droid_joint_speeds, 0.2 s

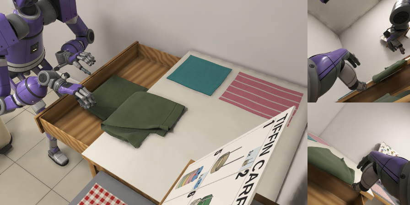R joints 47 28 -22 127 -9 -58 36, 585 -152 893, 67 1 -74, 74 6 67, 51, tips 15 14 124, 21 80 126, 4 80 125, -13 80 122. L joints 24 34 -65 136 -96 -69 83, 374 64 872, 93 1 -38, -38 0 -93, 59, tips 15 -10 124, 21 -84 125, 4 -84 125, -12 -85 121. Torso joints 327. Base. Camera 1352 -728 1744, -43 59 -68, 82 57 -3

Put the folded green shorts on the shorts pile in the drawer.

[-0.06, -0.06, -0.01, -0.05, -0.14, 0.14, 0.05, 0.42, 0.000, -0.007, 0.000, 0.000, 0.011, 0.000, 0.000, 0.011, 0.000, 0.000, 0.012, 0.000, 0.35, -0.34, 0.29, -0.02, 0.82, 0.15, -0.56, 0.35, 0.000, 0.007, 0.000, 0.000, 0.000, 0.000, 0.000, 0.000, 0.000, 0.000, 0.000, 0.000, -0.004, 0.000, 0.000, 0.00]
